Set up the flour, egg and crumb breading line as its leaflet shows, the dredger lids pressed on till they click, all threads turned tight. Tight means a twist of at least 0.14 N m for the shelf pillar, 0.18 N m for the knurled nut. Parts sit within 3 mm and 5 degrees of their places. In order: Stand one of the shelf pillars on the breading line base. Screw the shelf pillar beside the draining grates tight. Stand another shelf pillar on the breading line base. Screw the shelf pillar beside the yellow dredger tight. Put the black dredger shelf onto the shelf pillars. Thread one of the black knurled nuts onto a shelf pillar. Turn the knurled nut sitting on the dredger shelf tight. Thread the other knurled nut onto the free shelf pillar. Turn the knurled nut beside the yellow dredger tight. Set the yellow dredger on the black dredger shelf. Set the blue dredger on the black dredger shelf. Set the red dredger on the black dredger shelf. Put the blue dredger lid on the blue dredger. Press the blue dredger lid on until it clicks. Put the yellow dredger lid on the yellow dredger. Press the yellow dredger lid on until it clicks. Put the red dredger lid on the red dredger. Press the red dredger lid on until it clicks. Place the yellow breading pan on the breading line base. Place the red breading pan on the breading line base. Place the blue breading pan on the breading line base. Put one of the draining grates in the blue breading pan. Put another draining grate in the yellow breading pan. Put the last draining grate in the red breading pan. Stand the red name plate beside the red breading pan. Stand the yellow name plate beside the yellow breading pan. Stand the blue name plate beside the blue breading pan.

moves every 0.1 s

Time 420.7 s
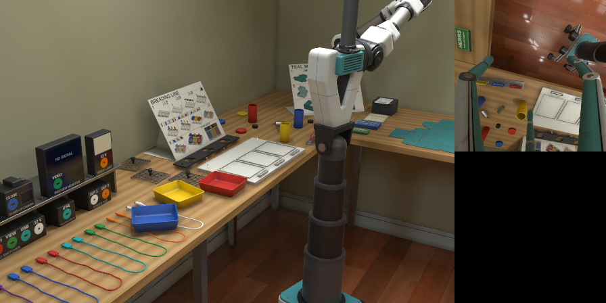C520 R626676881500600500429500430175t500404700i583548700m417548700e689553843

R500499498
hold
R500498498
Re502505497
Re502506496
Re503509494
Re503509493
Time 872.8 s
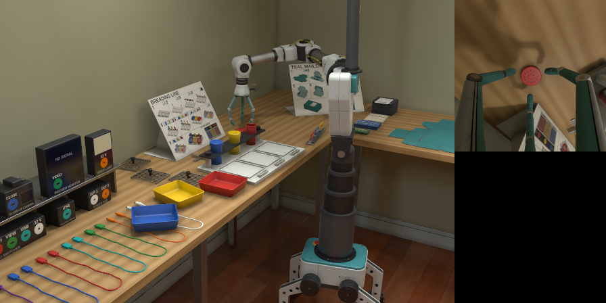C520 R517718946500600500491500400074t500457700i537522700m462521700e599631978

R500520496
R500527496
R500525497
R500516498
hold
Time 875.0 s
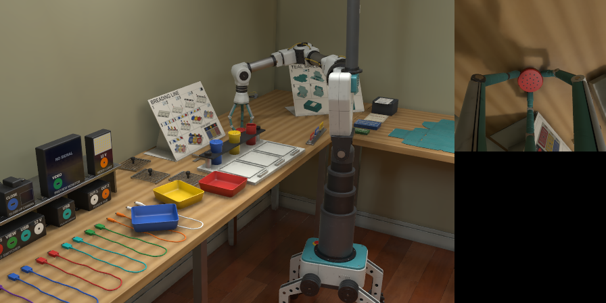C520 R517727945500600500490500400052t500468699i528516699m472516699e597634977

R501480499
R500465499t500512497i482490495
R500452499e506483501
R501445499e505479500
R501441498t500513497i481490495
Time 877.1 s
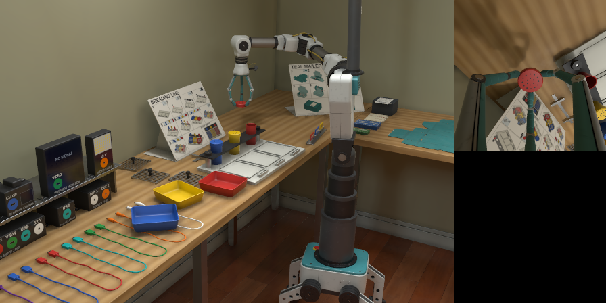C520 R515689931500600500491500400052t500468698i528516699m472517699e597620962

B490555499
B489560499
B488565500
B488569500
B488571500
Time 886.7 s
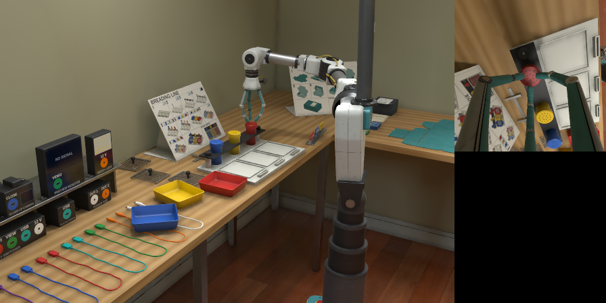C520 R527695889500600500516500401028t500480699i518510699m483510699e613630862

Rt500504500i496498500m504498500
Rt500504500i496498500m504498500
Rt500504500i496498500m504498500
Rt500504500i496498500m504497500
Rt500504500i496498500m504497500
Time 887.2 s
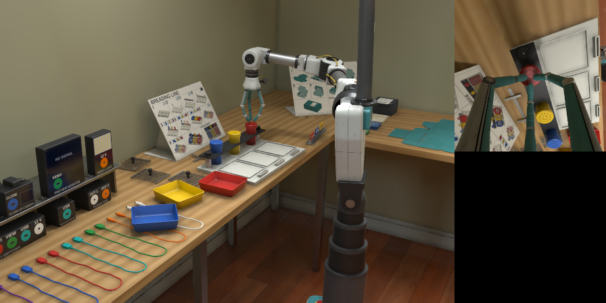C520 R527695889500600500516500401015t500486699i512507699m489507699e613630862

Rt500504500i496498500m504497500
Rt500504500i496497500m504498500
Rt500504500i496497500m504498500
Rt500504500i496497500m504498500
Rt500504500i496498500m504498500
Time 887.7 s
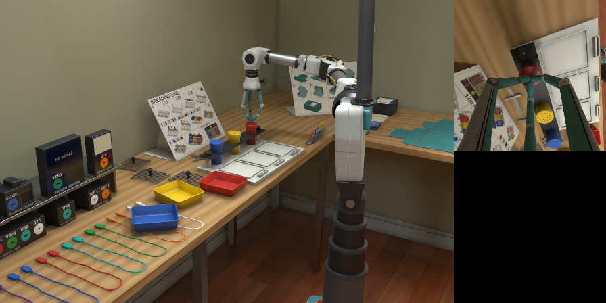C520 R527695889500600500516500401002t500492699i506503699m494503699e613630862

Rt500504500i496498500
R501499499t500502500i497498499m503498499
R501503499t500505498i493496497m507496497
R501508499i492496497m508495497
R501511498t500505498
R501510498i493496497
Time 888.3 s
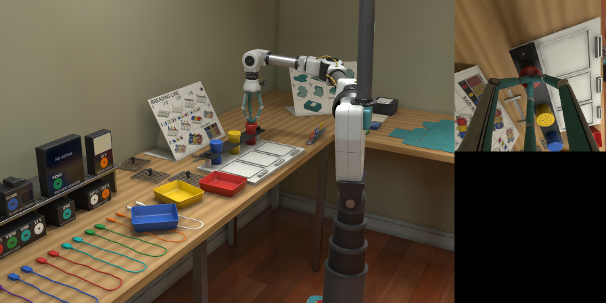C520 R527697889500600500516500401000t500494699i505503700m495503700e613630862

R501509498m507496497
R501509499
R501511499
R501512500t500509497i488494496m511494496
Rt500512496i484492494m516492494
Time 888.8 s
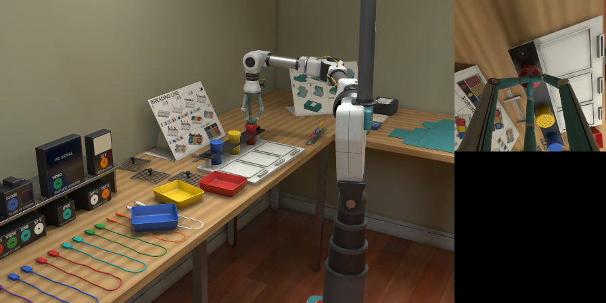C520 R527698889499600501516501401000t500494699i505502699m496502699e613631863

hold
R501505500e499499499
R501500500t500512496e500498499
R501495500e501496499
R501492499
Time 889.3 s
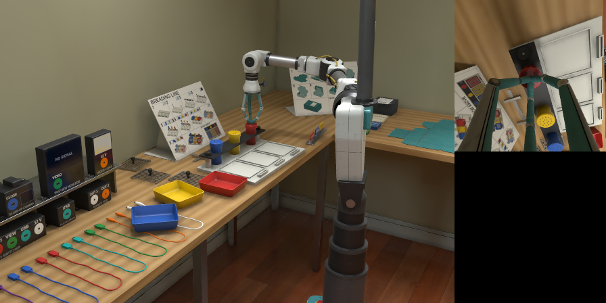C520 R527698889500600500516500401000t500495699i505502700m496503700e613630862

Rm515491493
R501493497
hold
R501497498
hold
hold
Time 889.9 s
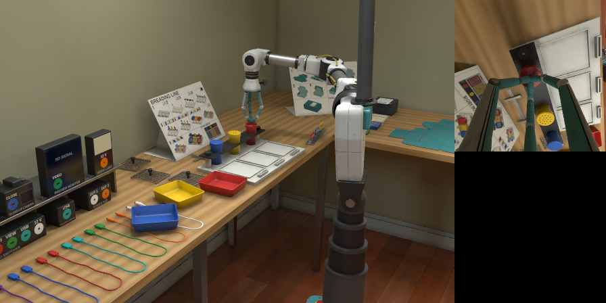C520 R527697889500600500516500401000t500495699i505502700m496503700e613629862

R500484497500499500500t500503499i494496498m506496498
R499472491500495500500m506496497
R494469472500482501500i494496497
R489477450500467500500t500503499i495497498m505497498
R484491432500454500500t500483504i513508504m487508504
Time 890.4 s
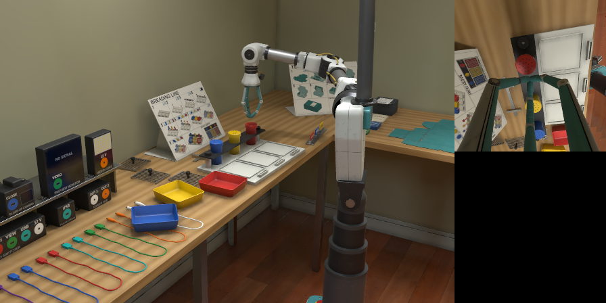C520 R525688879500600500538500408000t500493700i505502700m495502700e612628862

R480500423500448500500t500452507i549528506m451528506
R479507420500445500500t500432503i568540501m432539502e483498498
R479508419499445500500t500436495i559534494m441534494e478496497
R479508419499445500500t500461493m468518493e474496496
R478508419499445500500i511507496m489507496e467496494
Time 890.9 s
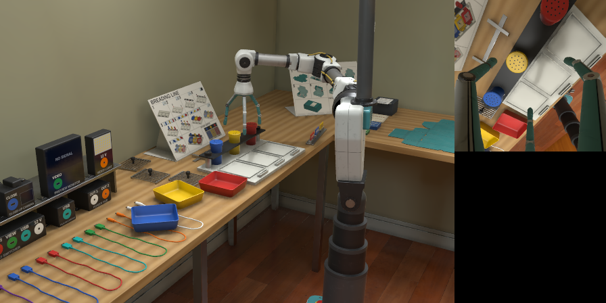C520 R517691850500600500589500455166t500412701i578544700m423544701e605626861

R476509420500444500500t500496499i502502499e462496492
R473508421500444500500e454495488
R470509422500444500500e450496485
R467508423499445500500e446498481
R465509425499445500500e443498476
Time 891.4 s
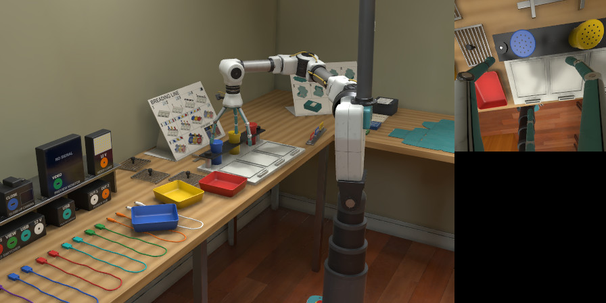C520 R505695817500600501594500534172t500407700i580546699m420546700e585623855

R462508426499445500500
R459508428499445500500
R457508429500446501500
R454508431500446501500
R452508432500446501500
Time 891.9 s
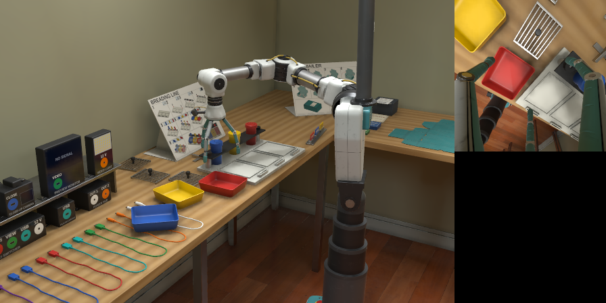C520 R486699784500600500534499594172t500407700i580546699m420546700e558624840

R451508433499447501500
R450508434499447501500
R449508434499447501500e452507437
R449508435500447501500e456507432
R452510438500450501500e461512431
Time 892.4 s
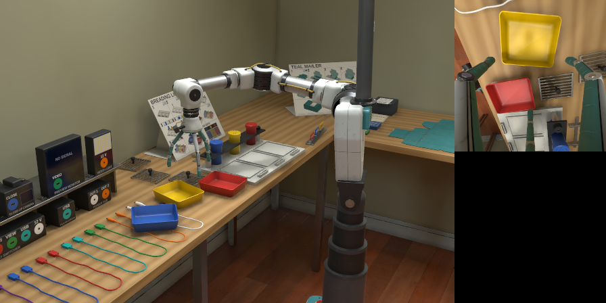C520 R464703757501600500459501591172t500407700i580546699m420546700e536627814

R458513444500455501500e469514435
R470518461500468501500e480518453
R483522477500481502500e488516472
R494518491
R499509498500497501500
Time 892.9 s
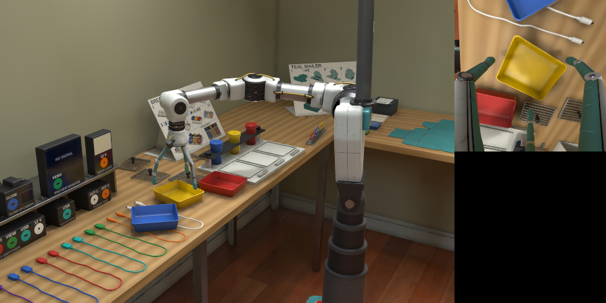C520 R454710744501600500429500571172t500407700i580546699m420546700e527633795

R501502499
hold
hold
hold
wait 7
R501507496
